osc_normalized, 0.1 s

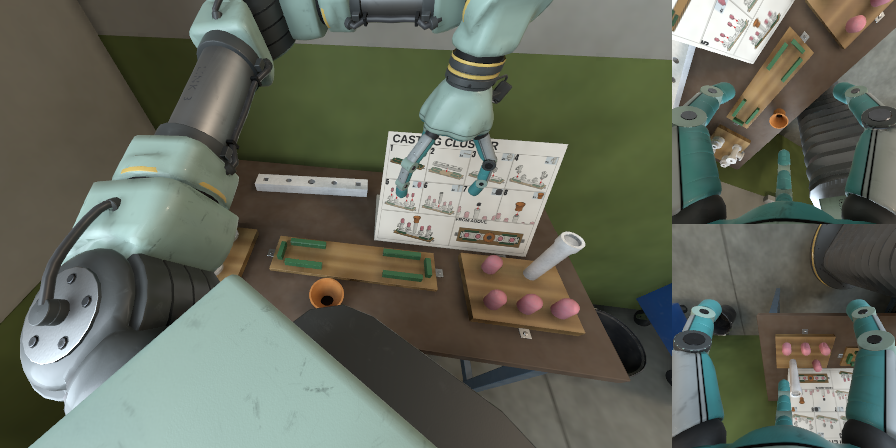R 400 -340 292, 0 0 -100, 0 100 0, 142, tips 0 -82 147, 71 41 147, -71 41 147. L 452 123 333, 0 0 -100, 18 -98 0, 119, tips 0 68 147, 59 -34 147, -59 -34 147. Base. Head 38 51. Camera 86 45 617, 49 39 -78, 62 -79 0

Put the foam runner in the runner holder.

[0.000, 0.000, 0.000, 0.000, 0.000, 0.000, -1.00, 0.000, 0.000, 0.000, 0.000, 0.000, 0.000, 0.000, 0.000, 0.000, 0.032, 0.140, -0.061, -0.001, 0.000, 0.182, -0.44, 0.000, -0.011, 0.000, -0.011, 0.005, 0.000, 0.011, 0.005, 0.000, 0.000, 0.000, 0.000, 0.000, 0.000]
